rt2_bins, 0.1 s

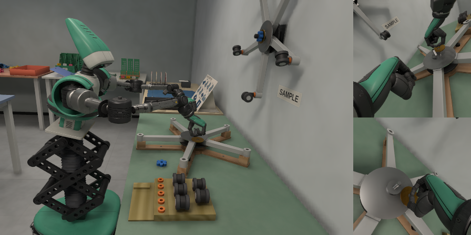R 676 -175 97, 0 0 -100, 100 7 0, 0, tips 17 37 106, 20 51 108, 7 43 74, -10 40 66, -21 39 60. L 664 42 144, 23 -29 -93, -68 64 -37, 0, tips 21 -44 80, 18 -48 125, 6 -44 74, -10 -40 66, -22 -39 60. Base. Camera 451 -1355 590, 9 95 -31, 100 -7 6

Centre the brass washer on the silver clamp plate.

0 129 127 131 128 128 124 255 128 129 128 128 128 128 128 128 128 128 128 128 128 128 128 128 128 128 128 128 128 255 128 128 128 128 128 128 128 128 128 128 128 128 128 128 128 128 128 128
